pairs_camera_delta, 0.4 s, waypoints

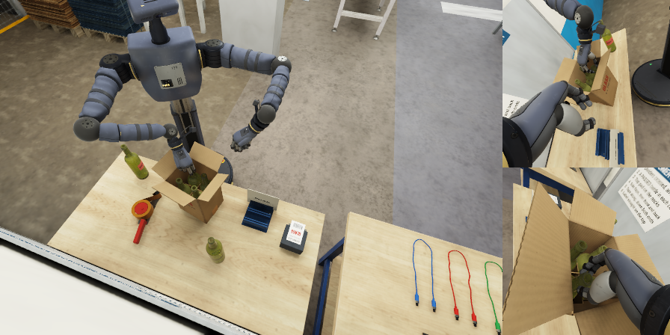R -308 9 1215, 1 55 84, 49 73 -48, 21, tips 14 26 124, 24 63 126, 6 63 125, -10 43 56, -22 41 51. L -39 -92 1090, 3 54 84, 97 -20 9, 23, tips 15 -28 124, 23 -65 126, 6 -66 125, -10 -40 66, -22 -40 59. Base. Camera 1320, 1 -55 -84

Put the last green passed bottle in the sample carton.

R: position x=+0 y=-1 z=-1 rotation rx=+0.1 ry=+0.0 rz=+0.0 grip=+7 thumb thumb_x=+0 thumb_y=-4 thumb_z=+0 index index_x=+0 index_y=+4 index_z=+0 middle middle_x=+0 middle_y=+4 middle_z=+0 ring ring_x=+0 ring_y=+0 ring_z=+0 little little_x=+1 little_y=-1 little_z=+1 | L: position x=+23 y=+44 z=+34 rotation rx=-0.4 ry=-7.5 rz=-10.5 grip=+3 thumb thumb_x=+0 thumb_y=+2 thumb_z=+0 index index_x=+0 index_y=-2 index_z=+0 middle middle_x=+0 middle_y=-2 middle_z=+0 ring ring_x=+0 ring_y=+0 ring_z=+0 little little_x=+0 little_y=+0 little_z=+0 | base forward=+0 left=+0 turn_left=+0.0
